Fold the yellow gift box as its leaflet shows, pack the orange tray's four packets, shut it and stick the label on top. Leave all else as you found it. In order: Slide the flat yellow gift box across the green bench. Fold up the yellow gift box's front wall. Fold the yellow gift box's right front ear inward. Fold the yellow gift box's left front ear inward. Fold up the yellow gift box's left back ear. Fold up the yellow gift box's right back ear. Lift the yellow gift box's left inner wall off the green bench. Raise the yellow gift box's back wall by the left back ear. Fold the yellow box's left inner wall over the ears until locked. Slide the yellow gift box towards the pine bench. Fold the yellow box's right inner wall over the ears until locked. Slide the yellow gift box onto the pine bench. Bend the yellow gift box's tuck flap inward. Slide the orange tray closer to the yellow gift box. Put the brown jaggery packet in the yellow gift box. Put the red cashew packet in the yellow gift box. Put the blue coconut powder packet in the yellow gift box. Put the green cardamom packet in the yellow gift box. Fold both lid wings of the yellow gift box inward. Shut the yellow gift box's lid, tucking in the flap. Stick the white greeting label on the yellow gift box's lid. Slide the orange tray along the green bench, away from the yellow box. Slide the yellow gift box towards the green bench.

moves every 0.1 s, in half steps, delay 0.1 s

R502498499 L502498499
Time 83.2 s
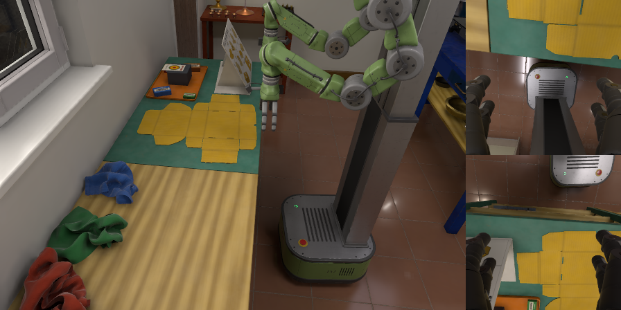C539 R542669628500600500499500400126t518426647i518574647m482574647r482426647e611632603 L535679534500600500501500600126t518574647i518426647m482426647r482574647e604636506

hold
Re496510501 L502500499e500498500
hold
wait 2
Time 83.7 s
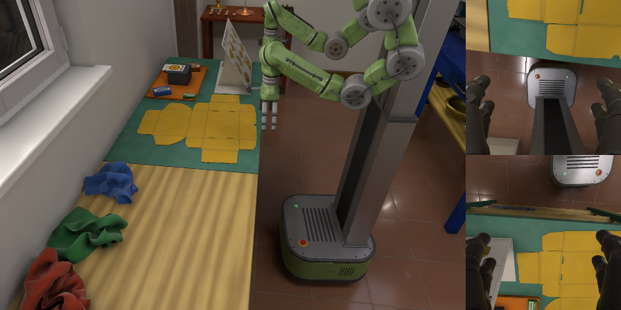C539 R542669628500600500499500400126t518426647i518574647m482574647r482426647e610633603 L535679534500600500501500600126t518574647i518426647m482426647r482574647e604636506

hold
B498498496
B492491484
B485483469
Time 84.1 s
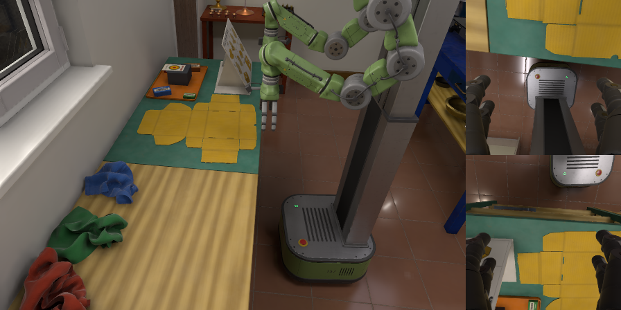C539 R543669629500600500498500400126t518426647i518574647m482574647r482426647e610633603 L535679535500600500502500600126t518574647i518426647m482426647r482574647e604636507

B482480463
B486484470
B493492486
hold
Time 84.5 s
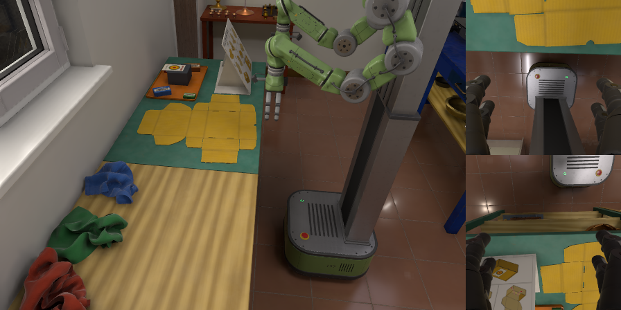C539 R559669645499600499489499401126t518426647i518574647m482574647r482426647e622633612 L542679553500600499511501599126t518574647i518426647m482426647r482574647e607636516

hold
hold
hold
hold
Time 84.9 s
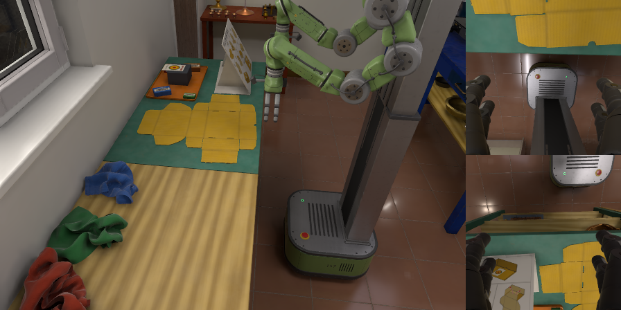C539 R556669642500600501489501401126t518426647i518574647m482574647r482426647e622633612 L540680549501600500511500599126t518574647i518426647m482426647r482574647e607636517

hold
hold
hold
hold
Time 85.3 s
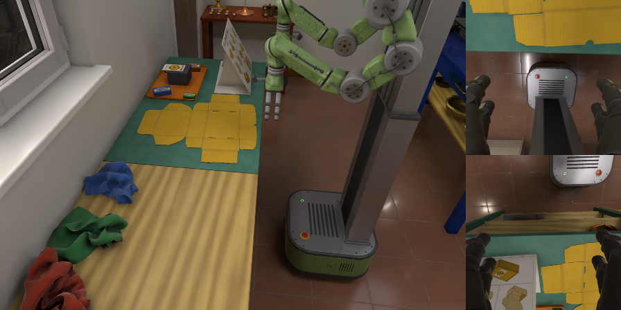C539 R558669644500600500489500401126t518426647i518574647m482574647r482426647e622633612 L541679551500600500511500599126t518574647i518426647m482426647r482574647e607636517

R498500494 L498502494
R500508496e500510500 L500510496e500510500
R502524499e500526500 L502524499e500526500
R503540501e500540500 L503540503e500540500
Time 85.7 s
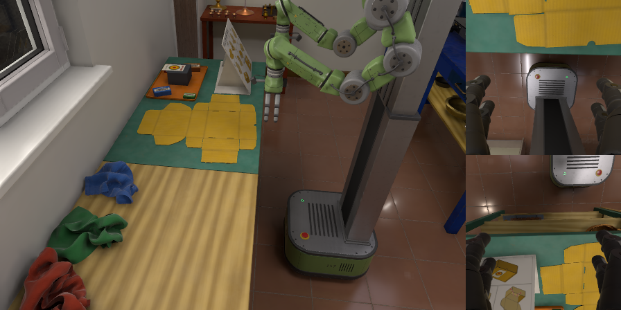C539 R557671643500600500489500401126t518426647i518574647m482574647r482426647e622634612 L540681550500600500511500599126t518574647i518426647m482426647r482574647e607637517

R503550503e500550500 L503550503e502548499
R503554501e502552499 L502552499e502550499
R502548499e502548499 L501546497e502546499
R501542497e500546500 L501544497e500544500
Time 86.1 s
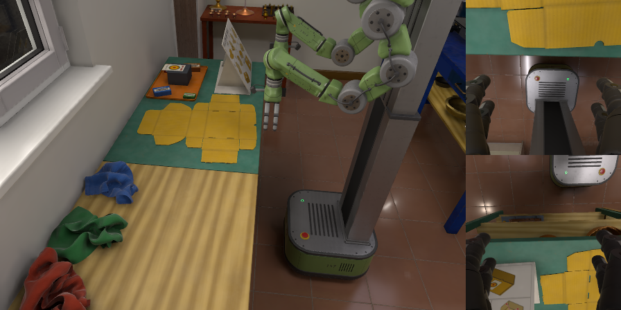C539 R557682644500600500489500401126t518426647i518574647m482574647r482426647e622644612 L541692551500600500511500599126t518574647i518426647m482426647r482574647e607647517

R501540497e500542500 L502542499e500544500
R502532499e500536500 L502532499e498540501
R503516501e500520500 L502516499e499526503
Le500510500
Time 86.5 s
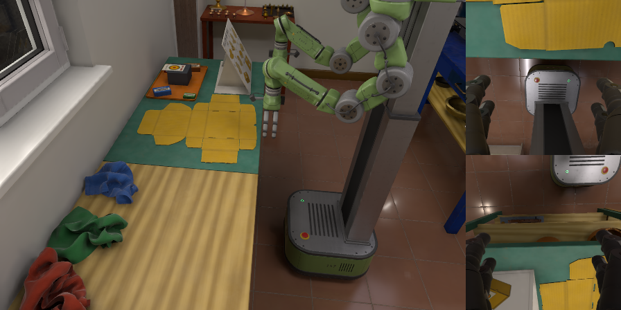C539 R557690643500600500489500401126t518426647i518574647m482574647r482426647e622653612 L540700551500600500511500599126t518574647i518426647m482426647r482574647e607656517

hold
hold
hold
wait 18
R494496559532486498500t500504500i500496500m500496500r500504500e494498502 L443492454489468526500
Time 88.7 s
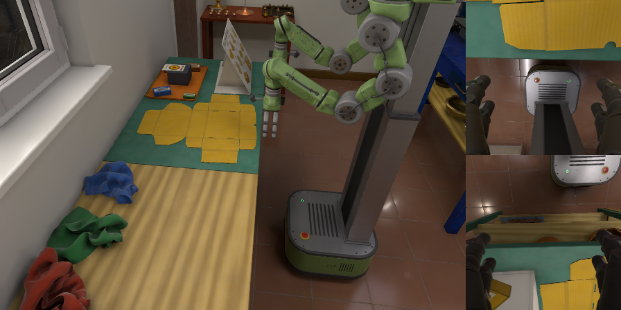C539 R557690644500600500489500401126t518426647i518574647m482574647r482426647e622654612 L540700551500600500511500599126t518574647i518426647m482426647r482574647e606657517

R481490618566472497500t500509500i500491500m500491500r500509500e494496502 L384482407478438552500e490522502
R463470636577468499500t500512500i500488500m500488500r500511500 L363464387477426566500
R447448630579468502500t500510500i500489500m500489500r500511500 L367446386482428572500
R435426615580468506500t500507500i500489500m500489500r500511500 L378430386488432576500
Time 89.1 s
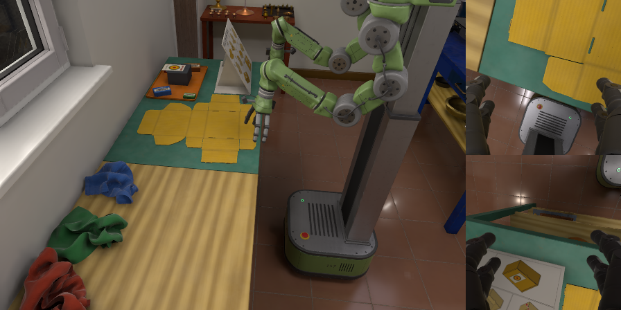C539 R553687664499593536505536407114t518435647i518565647m482565647r482435647e620654613 L520696535473595483473509596126t518574647i518426647m482426647r482574647e604661517

R422408599581466508500t500505500i500489500m500489500r500511500 L388414388494436580500
R410390576580462511500t500505500i500489500m500489500r500511500 L401400394498444585500
R400376552579460513500t500506500i500489500m500489500r500511500 L412388400501452586500
R392366522577458518500t500507500i500489496m500489496r500511496 L425378412506460588500
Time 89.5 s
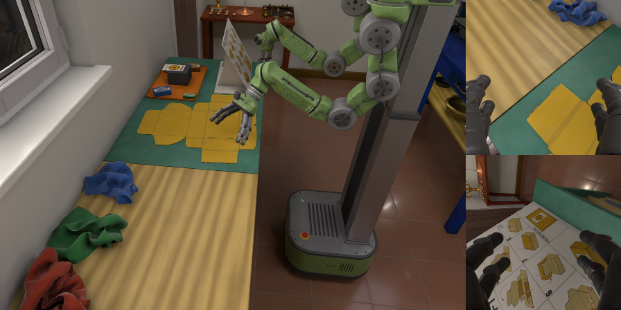C539 R536668687481560578522580444092t518443647i518552647m482552647r482448647e616659615 L494678511440568458433485573126t518574647i518426647m482426647r482574647e601665517

R387362494575456519500t500508500i500489491m500489491r500511492 L435372421508470589500
R387362462573452520500t500509499i500488485m500488485r500512485 L448368435510480589500
R389362435571450521500t500509496i500495492m500495492r500506492 L457366446512490588500
R397368406569448521500t500509492i500497493m500497493r500503493 L469368461513502585500
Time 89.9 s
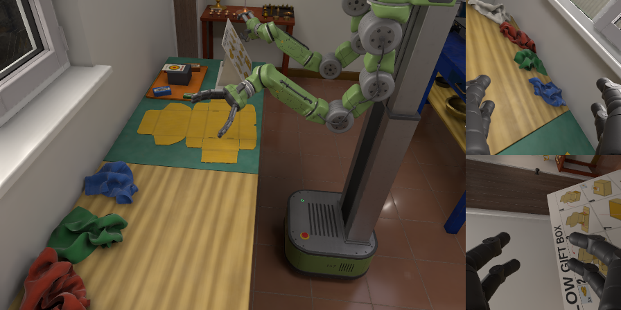C539 R511638688450509586519598500068t518453647i518536639m482536639r482463639e611661615 L479651493421526445442439554126t518574647i518426647m482426647r482574647e598667516

R409376382571444521500t500509489i500498496m500498496r500502496 L478370472514512583500
R429392363576444512500 L484378487516522576500
R450408350584448505500t500504494 L490384508508532568500
R469432340590450502500t500503496 L496392564471540551500
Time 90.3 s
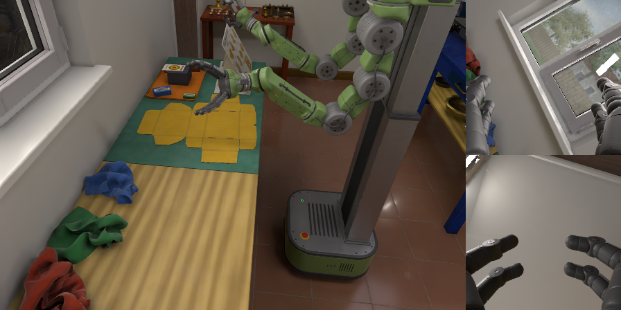C539 R490610663424464554497585553052t518465636i518532631m482532631r482468631e608663615 L473622487415483451491412547126t518574647i518426647m482426647r482574647e595668515

R484458329591450502500t500503498i500499499m500499499r500501499 L502400622433542536500
R498492326591450500500t500502501i500495498m500495498r500505498 L513420659414544528500
R509516337591454500500t500500499i500501500m500501500r500499500 L526446671411544525500
R517530398594480503500t500500498r500499501 L542482673408544524500
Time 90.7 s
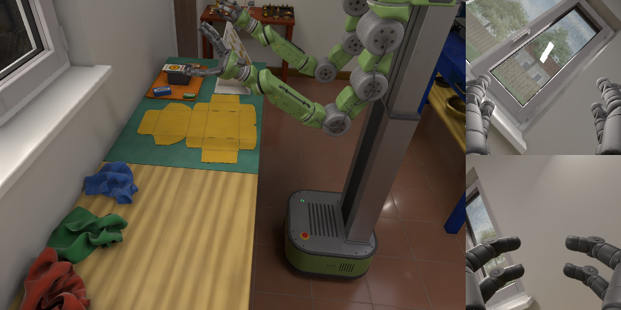C539 R485601626415448494472536589047t518468633i518531630m482531630r482469630e607667615 L473600511416447492532438572126t518574647i518426647m482426647r482574647e594668514

R522536463597508510500i500503501m500503501 L549512662408540522500
R522540495600518518500 L537536602406516523500
R523544504599518520500 L522548534408488529500
R524546505596516524500 L514556498408476535500
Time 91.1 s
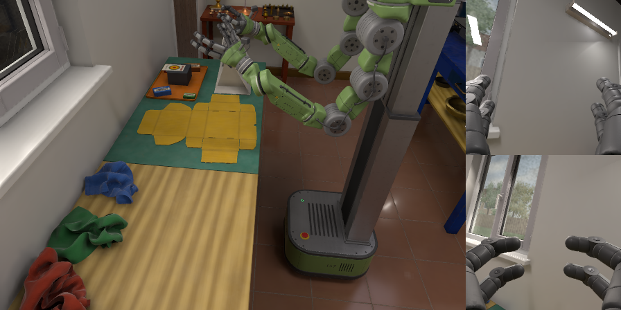C539 R489609612417461461472469591048t518468631i518532630m482532630r482468631e607668617 L481601543428448547555500584126t518574647i518426647m482426647r482574647e595669514

R528544506595512526500 L514558492409478537500
R535538505594508529500 L517558489412482538500
R533534506590504530500 L521554487415486541500
R506552510576496517500 L529540486418490542500
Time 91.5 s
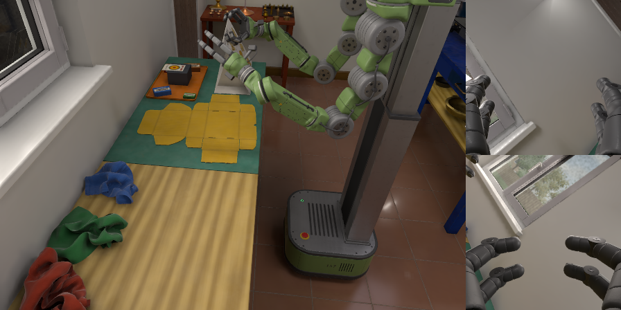C539 R495619613418478447492413549048t518468631i518532630m482532630r482468631e609669618 L484615543431467564532565568126t518574647i518426647m482426647r482574647e596670512

R477574514563492500500 L530530488420496541500
R463586515557490492500 L506552498426506526500
R458590515557490492500 L475580508433514506500
R458588515555490493500 L462594513437516493500
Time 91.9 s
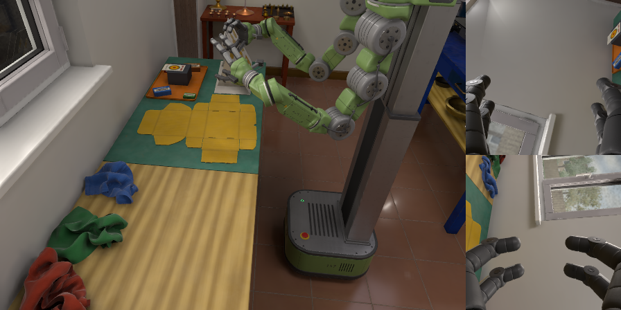C539 R492635615422503438496400499048t518468631i518532630m482532630r482468631e602668623 L488625541435490575507598519126t518574647i518426647m482426647r482574647e594669510

R460588514555492491500 L463594515436516491500
R464588512556492490500 L467594514437516493500
R464586512557492492500 L467594515437516493500
R464586512557492492500 L466596516435514494500
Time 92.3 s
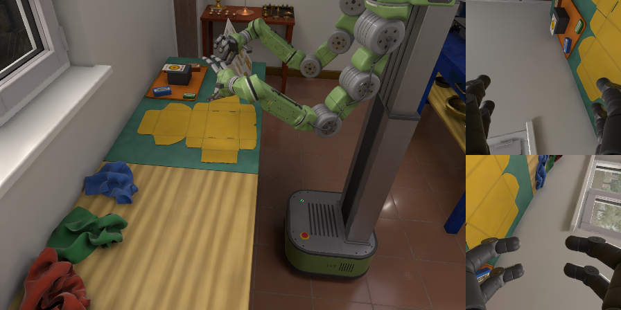C539 R483656618427533440492409459048t518468631i518532630m482532630r482468631e593665626 L480647544445529578510595471126t518574647i518426647m482426647r482574647e581665508

R462586513555492493500 L464594517435514494500
R461588511555494493500 L464594517437516493500
R461588511557494492500 L464596519437514493500
R461588511557492492500 L466598518435514494500
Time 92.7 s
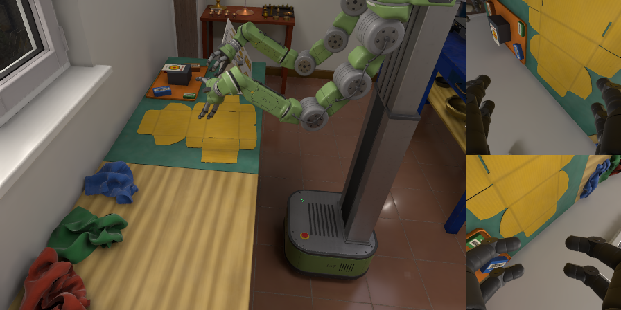C539 R474676622433559455492434425048t518468631i518532630m482532630r482468631e586662625 L472670547455565561507571430126t518574647i518426647m482426647r482574647e570660512

R461588511558492494500 L467596520435514494500
R463590509558494494500 L465598521435514494500
R464582508552494494500 L467592520440514496500
R478550505533496497500 L481556512462508498500
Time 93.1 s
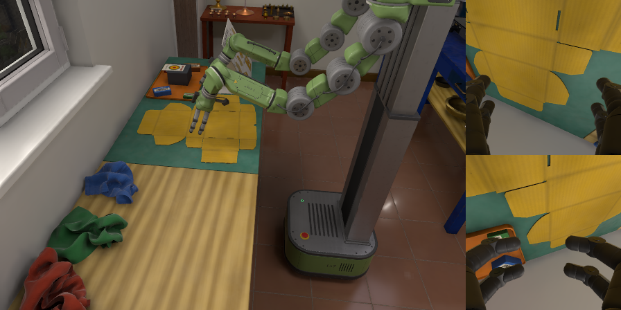C539 R465696625439577480495472404048t518468631i518532630m482532630r482468631e579660621 L464692550465589528500530405126t518574647i518426647m482426647r482574647e560655522

hold
hold
hold
hold
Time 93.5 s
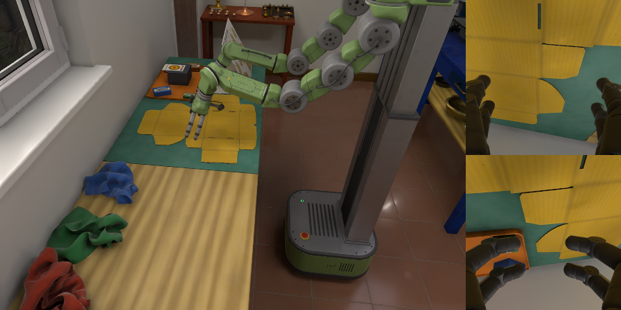C539 R462703626441580491497486401048t518468631i518532630m482532630r482468631e576659620 L461700551467593514496514401126t518574647i518426647m482426647r482574647e557652526

L500500500
R500512500499500498500 L501510502499500498500
R502528499500500494500 L503528501500500494500
R504538500501500491500 L505538502499502492500
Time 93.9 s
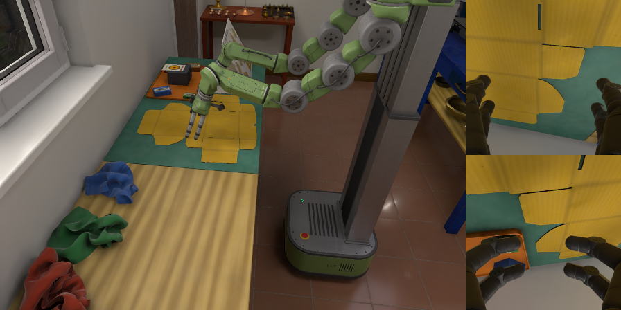C539 R463704626441580491497486401048t518468631i518532630m482532630r482468631e576658620 L462700551467593514497514401126t518574647i518426647m482426647r482574647e557652526

R506540500501498491500 L504542500499502492500
R507538497499498492500 L504536500500500496500
R506528498499500492500 L506530500501500497500
R506524498501500491500 L507522501
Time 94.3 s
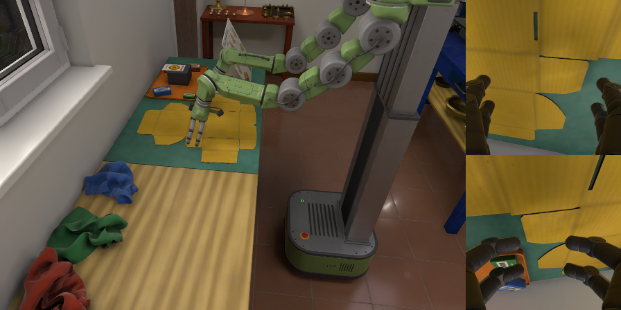C539 R463713626447584490497486401048t518468631i518532630m482532630r482468631e573657620 L462709552473595514497514401126t518574647i518426647m482426647r482574647e555650526

R504522498501498491500 L507520501
R504516498500498494500 L506516500
L504506498
R504502498 L502500499
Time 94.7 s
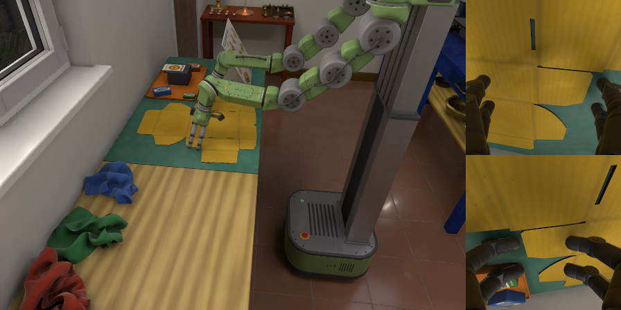C539 R464718626452587489497486401048t518468631i518532630m482532630r482468631e570655620 L463714552473595514497514401126t518574647i518426647m482426647r482574647e556651526

hold
R504502498
R513504495500500494500 L509500496501502497500
R532506489499502481500 L521502494500504496500
R545508484498502475500 L531504492501504491500
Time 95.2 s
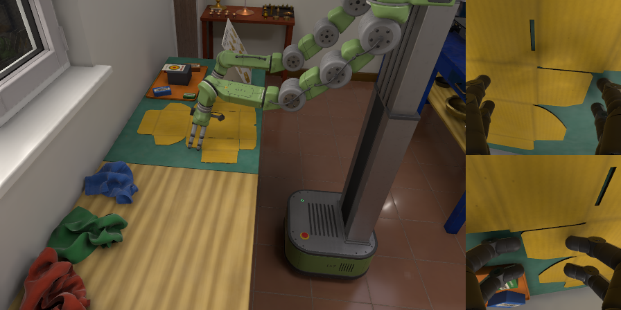C539 R464718625454588490497487401048t518468630i518532630m482532630r482468631e570654620 L464714552474595514496513401126t518574647i518426647m482426647r482574647e556651526

R549510482497500471500 L537506489501506491500
R552514483498502473500 L536506488501506491500
R553514483497502476500 L536506488500506489500
R553512483497504477500 L534504488502506488500t502499500
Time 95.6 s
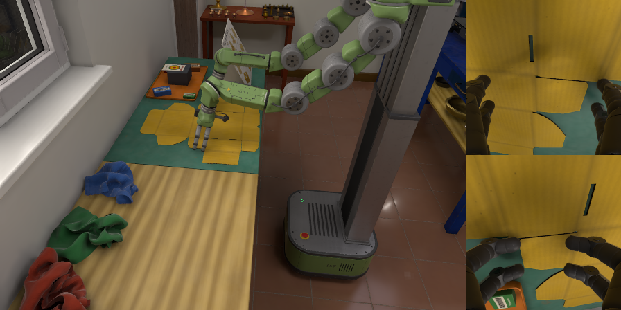C539 R473718622470595489493487401048t518468630i518532630m482532630r482468631e569653619 L470715550480597514492513401126t517575646i518426647m482426647r482574647e559653525

R553512481496504480500 L534504488502504488500
R545510484496502484500 L530504490501502491500
R532510489 L521504494t502498501
R518498497498502496500 L511492495
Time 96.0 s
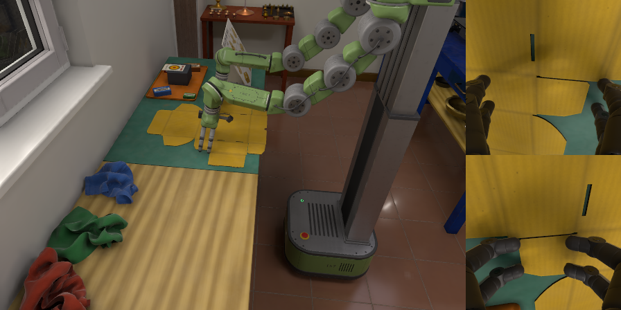C539 R482719620483598488490487401048t518468630i518532630m482532630r482468631e570654618 L476715548487598514489513401126t518575646i518426647m482426647r482574647e560655524

R507478501 L501472497502500499500
R519464503503492503500t501500501 L507466506497500497500t501499501
R555462503509476511500 L531480524489500489500t499501500
R592472504515464516500t500501500 L553498539483500485500
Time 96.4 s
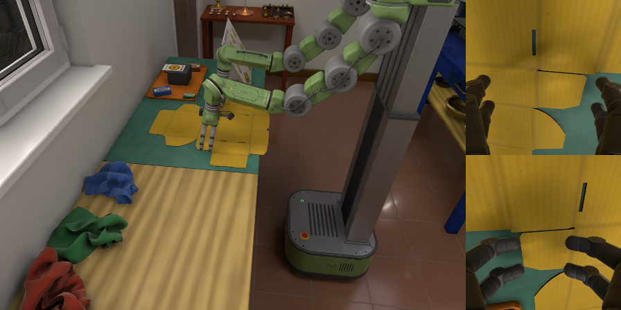C539 R485715620484598489492488401048t519468631i518532630m482532630r482468631e572655618 L477711548488598514489512401126t520573647i518426647m482426647r482574647e561655524

R605474503518458518500t499500499 L559502545481502484500
R607474502518456518500 L557512539483502485500
R607476502518454518500 L544524529
R604478501520454518500 L528530517
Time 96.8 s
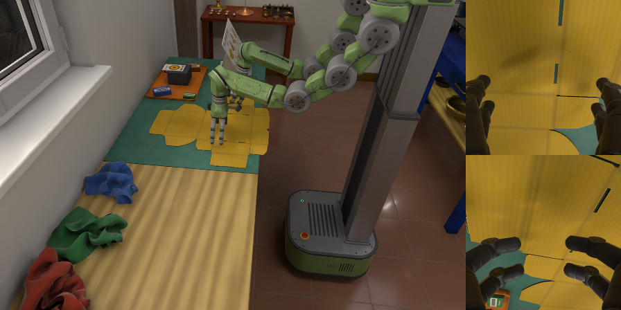C539 R505709620473596495522501402048t518468630i518532630m482532630r482468631e597667615 L489712556499600501489501401126t518574647i518426647m482426647r482574647e563654531

R604478501520456518500 L513526505500500500500
R596484480524450516500 L504524500
R578496449535440516500 L501524497
R566506423544434517500 L503522497
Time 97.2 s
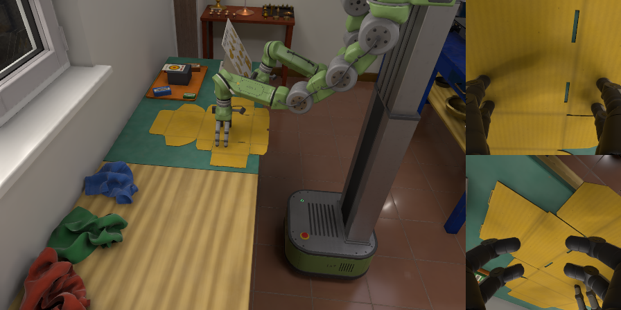C539 R526705619462592498552520417048t518468630i518532630m482532630r482468631e623671612 L492717558500600500489500401126t519574647i518426646m482426646r482574646e565656532

R560510415545432516500 L503522497
R559510416545432514500 Lt500499500
R557512416543432515500
R543508435533446512500
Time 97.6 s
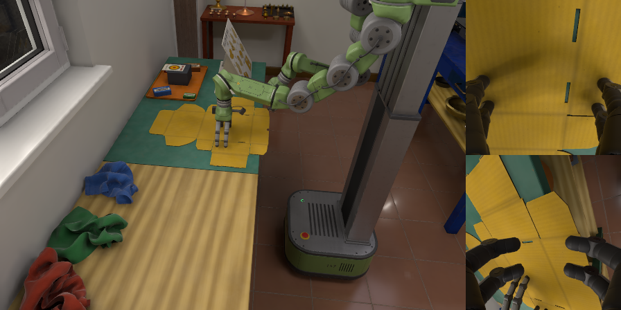C539 R540706602449586507579549463048t518468630i518532630m482532630r482468631e644669618 L492718558499600500489500401126t519575646i518425646m482426646r482575646e564656532

R519504468516472507500 Li500501501r500499501
Lt499498501
Lr500498501
hold
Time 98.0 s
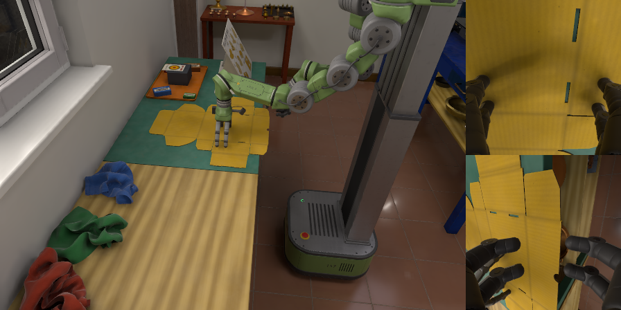C539 R546707594442582506581558492048t518468630i518532630m482532630r482468631e649667626 L492718558499600500489500401126t519575646i518425647m482426646r482575646e564656532

Li500502500
Lt499498501m500501500
R496502500
R495502498 Lt499497501i500502501m500501501
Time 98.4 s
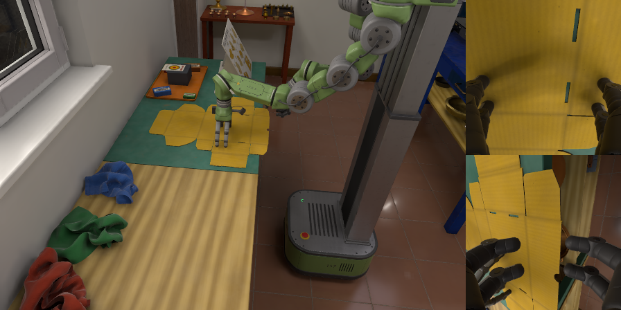C539 R546707594443582506581558492048t518468630i518532630m482532630r482468631e649667626 L492718558499600500489500401126t519575646i518425646m482426646r482575646e564656532

hold
Lm500502501r500497500
Li500503502m500502501r500497501
R496506500 L504522498t499497502
R490536496 L504524498
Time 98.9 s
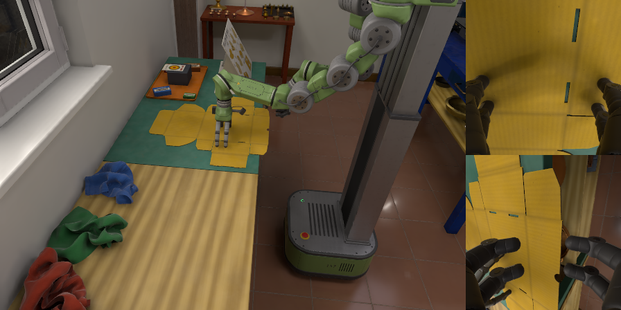C539 R546707594443582506581558492048t518468630i518532630m482532630r482468631e648667626 L492718558499600500489500401126t519575646i518425646m482425646r482574646e564656532

R482568492500502500500 L504526498t499496502m500502501
R474574493 Li500503501
R464560497
R456536503
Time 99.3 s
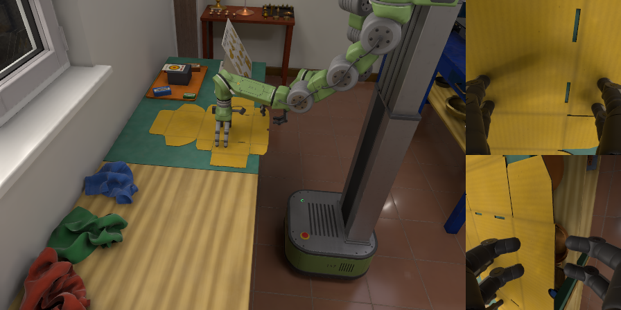C539 R542718593443582506581558491048t518468630i518532630m482532630r482468631e646669624 L492717558500600500489500401126t518575647i518426647m482426647r482575646e564656532

R452512504
R463480504 Lt499495501
R475454502
R479444502 Lm500502501r500496502
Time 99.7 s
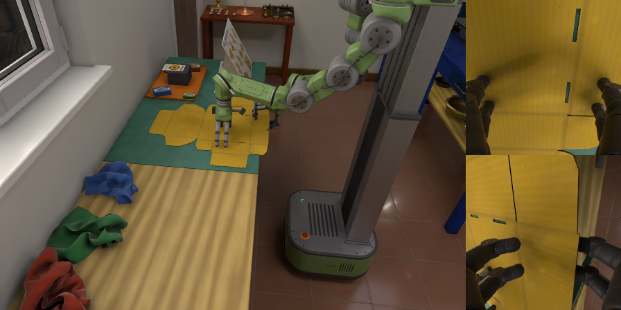C539 R534721593443582506581558491048t518468630i518532630m482532630r482468631e640671620 L492718558500600500489500401126t519575646i518426646m482426647r482575646e564656532

R475442502i500499500m500499500
R465444504 Li500504502
R454448504i500495499m500495499
R444462506499500498500i500494499 Lt499494503
